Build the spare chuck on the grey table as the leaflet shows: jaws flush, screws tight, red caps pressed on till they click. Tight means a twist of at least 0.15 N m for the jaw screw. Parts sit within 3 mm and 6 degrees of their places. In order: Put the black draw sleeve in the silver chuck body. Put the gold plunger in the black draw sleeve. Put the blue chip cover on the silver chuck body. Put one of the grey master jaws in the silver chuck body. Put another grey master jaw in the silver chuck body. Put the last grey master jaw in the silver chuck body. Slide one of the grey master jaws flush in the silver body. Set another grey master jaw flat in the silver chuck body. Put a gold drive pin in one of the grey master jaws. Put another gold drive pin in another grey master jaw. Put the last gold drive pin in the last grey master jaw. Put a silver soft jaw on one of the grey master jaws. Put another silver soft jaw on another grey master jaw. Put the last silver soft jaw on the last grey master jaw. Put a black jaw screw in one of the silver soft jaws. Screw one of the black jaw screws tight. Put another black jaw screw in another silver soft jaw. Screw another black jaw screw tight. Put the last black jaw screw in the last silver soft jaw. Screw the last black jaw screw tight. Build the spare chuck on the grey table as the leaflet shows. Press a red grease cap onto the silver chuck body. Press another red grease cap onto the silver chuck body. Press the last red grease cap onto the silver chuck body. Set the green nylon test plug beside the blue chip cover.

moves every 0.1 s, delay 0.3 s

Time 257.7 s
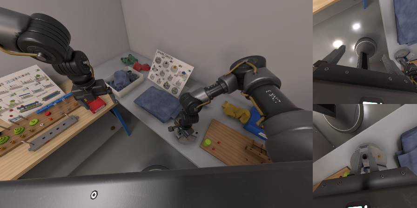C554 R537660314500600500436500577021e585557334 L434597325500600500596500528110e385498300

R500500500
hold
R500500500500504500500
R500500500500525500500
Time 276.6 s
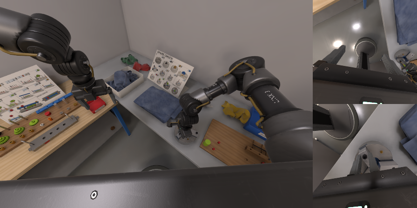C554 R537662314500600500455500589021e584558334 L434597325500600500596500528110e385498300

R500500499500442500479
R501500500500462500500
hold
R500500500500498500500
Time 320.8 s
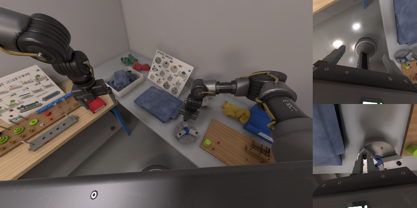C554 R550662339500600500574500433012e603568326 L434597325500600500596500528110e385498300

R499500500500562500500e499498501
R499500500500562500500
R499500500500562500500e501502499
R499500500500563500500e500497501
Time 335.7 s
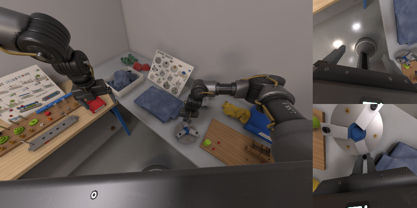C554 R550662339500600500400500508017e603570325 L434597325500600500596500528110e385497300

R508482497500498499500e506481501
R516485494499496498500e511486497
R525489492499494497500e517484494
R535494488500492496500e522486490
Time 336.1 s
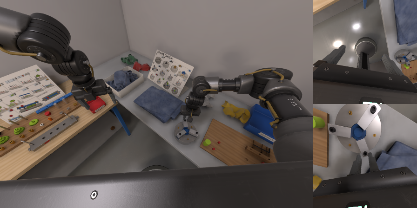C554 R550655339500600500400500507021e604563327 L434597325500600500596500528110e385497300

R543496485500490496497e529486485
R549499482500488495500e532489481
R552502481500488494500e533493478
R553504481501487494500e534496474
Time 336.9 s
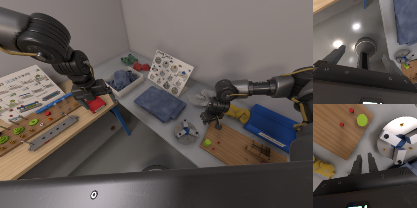C554 R583652328512599503403512479018e624554315 L434597325500600500596500528110e385498300

R554510480502487494500
R552510481502488495500
R552510481503488495500
R552511481503487495500
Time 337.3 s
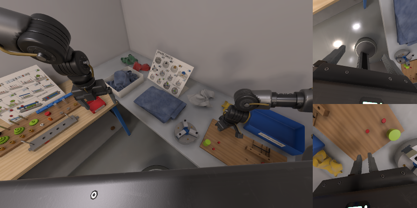C554 R608657319519598509411521460015e643555294 L434597325500600500596500528110e385498300

R553511480503487495500
R552511480504487495500
R552511480504487496497
R552511480504486496500
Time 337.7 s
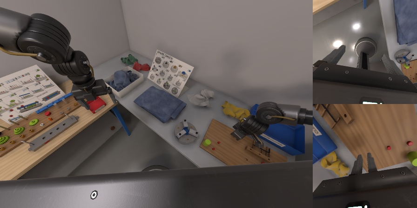C554 R627661312523596515420527447015e651556277 L434597325500600500596500528110e385498300

R551511481505486496500
R548510482505487496500
R544510484504489497500
R535510487503491498500
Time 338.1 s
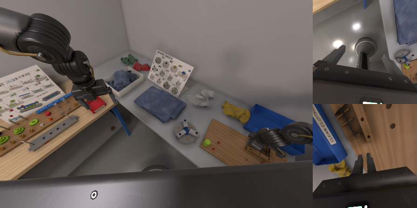C554 R652666303526593525435536433012e658552251 L434597325500600500596500528110e385498300

R527510491503492498500
R518510494503495499500
R511509496502497499500
R504508498
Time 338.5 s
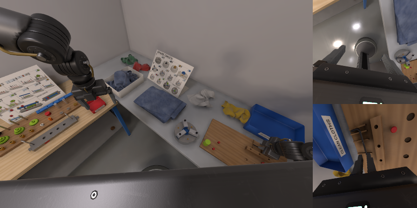C554 R666670297525591532445541428012e658550245 L434597325500600500596500528110e385498300

R501507499
hold
hold
hold
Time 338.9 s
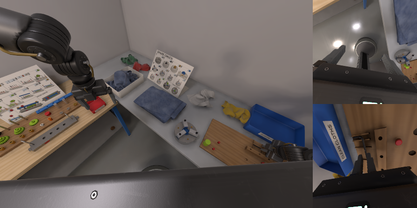C554 R671674296525590536448543426012e658552247 L434597325500600500596500528110e385498300

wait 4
R500501501
R501503502499500501500
R501505502
R501506502
R501506501
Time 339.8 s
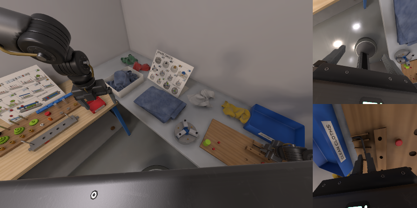C554 R671674296525590535448543426012e658552248 L434597325500600500596500528110e385498300

R501505502
R501505502
R501505502
R502505502
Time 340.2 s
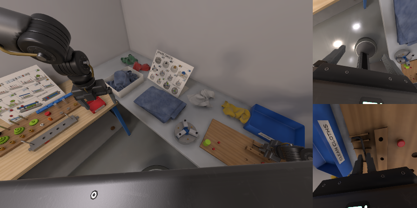C554 R671677296524591535448542426012e658554250 L434597325500600500596500528110e385498300

R502505502
R501505502
R500504501
R501502501
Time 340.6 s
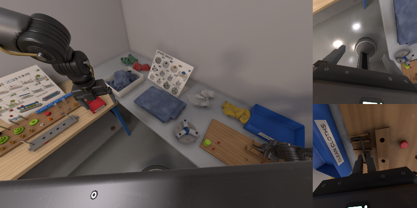C554 R672679297524591535448542426012e657555253 L434597325500600500596500528110e385498300

hold
hold
R499500500500500500488
hold
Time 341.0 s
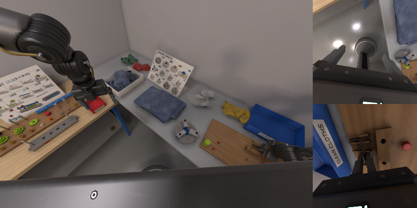C554 R672681298524591535448542426012e657557255 L434597325500600500596500528110e385498300

hold
hold
hold
hold
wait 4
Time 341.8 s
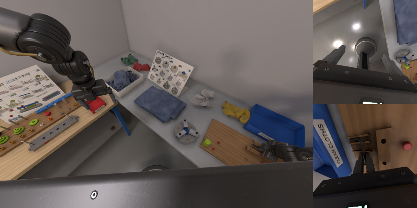C554 R672681298524591535448542426006e657557255 L434597325500600500596500528110e385498300

R500495500
R499490500
R498487501499501501500
R495487503497503502500
R489487507495506503500
R482488511494508505500
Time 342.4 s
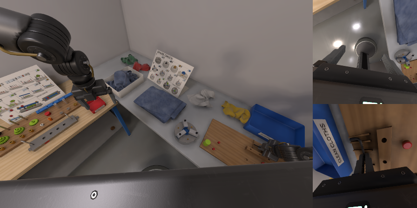C554 R672679298524591535448542426005e657556253 L434597325500600500596500528110e385498300

R476489516491511508500
R470490518489514510500
R464489520488517512500
R460489520488519514500
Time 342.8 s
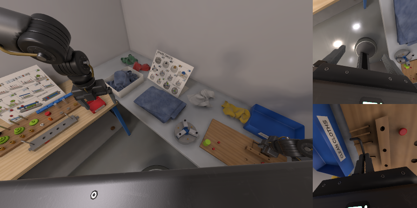C554 R668674301522593528441536428005e658553251 L434597325500600500596500528110e385498300

R457489519488519515500
R457490518489519516500
R456490518490519517500
R455490517491519518500
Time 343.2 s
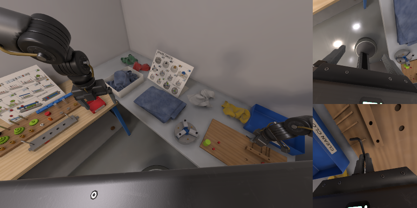C554 R654669308510599509421514440005e656555261 L434597325500600500596500528110e385498300

R454490516493519518500
R455490514494518518500
R454489513496518519500
R453489513497519519500
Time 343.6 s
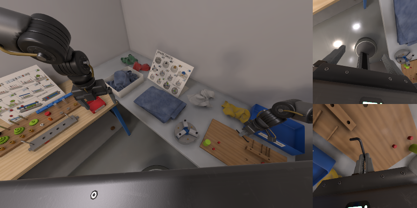C554 R634664316484599494407483467005e652557274 L434597325500600500596500528110e385498300

R453489511499519519500
R453489511500519519500
R453489510501519519500
R453490509503519519500
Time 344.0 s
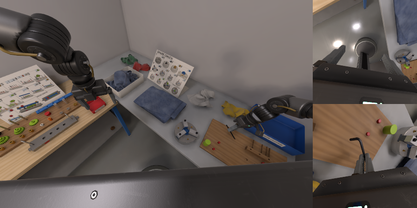C554 R617660321461592495409461490005e652558275 L434597325500600500596500528110e385498300

R452489508504519519500
R453489507505519519500
R456489505506518518500
R461490503507516516500
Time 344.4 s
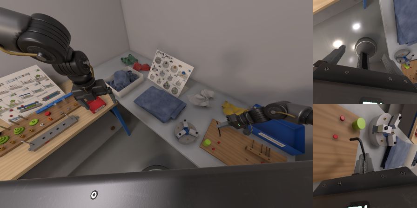C554 R597656326439579509422438512005e653561271 L434597325500600500596500528110e385498300

R468491502507514513500
R475493502506511509500
R483494501504508506500
R490496500502505504500
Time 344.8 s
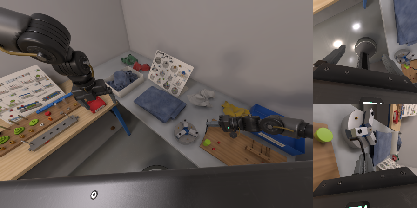C554 R577652328426558533447419524005e653566267 L434597325500600500596500528110e385498300

R495498500
hold
hold
hold
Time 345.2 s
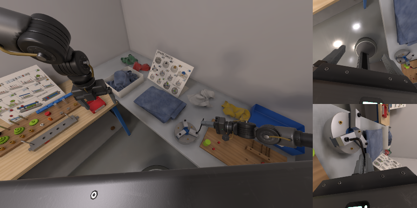C554 R571650328425551543456414526005e653568266 L434597325500600500596500528110e385498300

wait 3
R500501500
R501503500
R500505499
R500506499
R500506500
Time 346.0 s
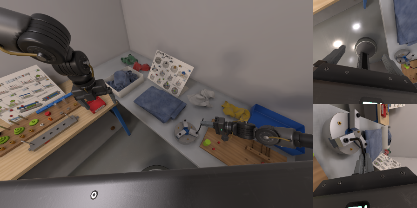C554 R571650329425550543457414526005e653568266 L434597325500600500596500528110e385498300

R500505500
hold
R500501500
R500501500
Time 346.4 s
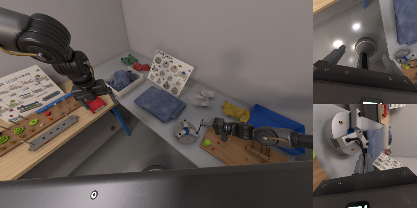C554 R571652329425550543457414526005e652570267 L434597325500600500596500528110e385498300

R500502500
hold
R500502500
R500502500
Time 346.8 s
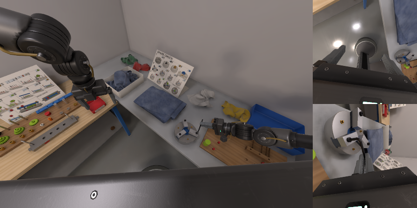C554 R571653329425550543457414526005e652570267 L434597325500600500596500528110e385498300

R500502500
hold
hold
R502500499500504500500
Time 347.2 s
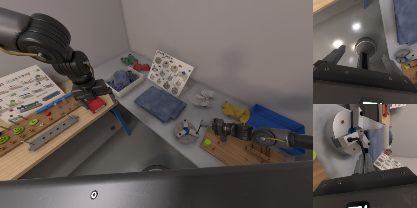C554 R571654329425550543457414526005e652571267 L434597325500600500596500528110e385498300

R503500498500508500500
R504500497500509500500
R504500497500509500500
R504500497500509500500
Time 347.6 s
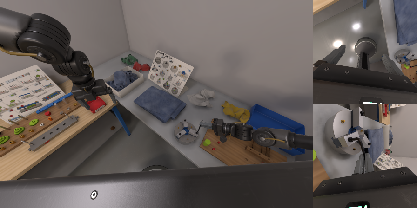C554 R571654328426550545457414526005e652571267 L434597325500600500596500528110e385498300

R504500497500509500500
R503500498500506500500
hold
R501500499
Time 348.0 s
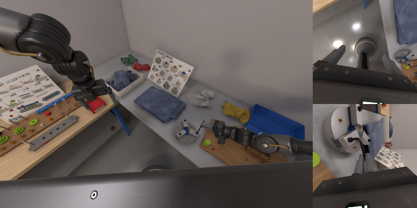C554 R573654328433550554461413531005e652572264 L434597325500600500596500528110e385498300

hold
hold
R502500498500504500500
R503500497500508500500e500501500
R503500496499510501500
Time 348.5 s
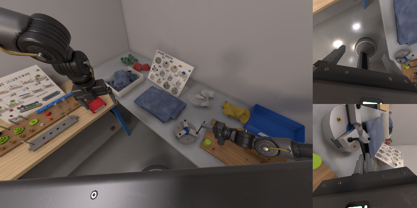C554 R573654327435550558463413533005e653572263 L434597325500600500596500528110e385498300

R503500496499509501500
hold
R501500498499502500500
hold
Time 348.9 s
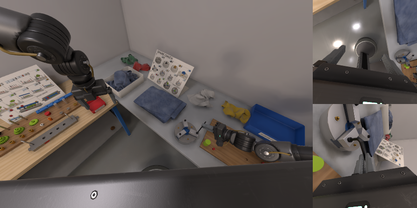C554 R574654326442550564466413536005e653572263 L434597325500600500596500528110e385497300

hold
hold
R499500500499496501500
R497500501499492501500
R496499502499489500500
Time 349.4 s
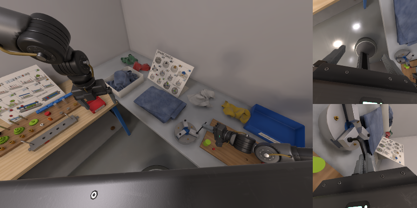C554 R575654326444550566467413537005e653573263 L434597325500600500596500528110e385497300

R496499502500489500500
hold
hold
hold
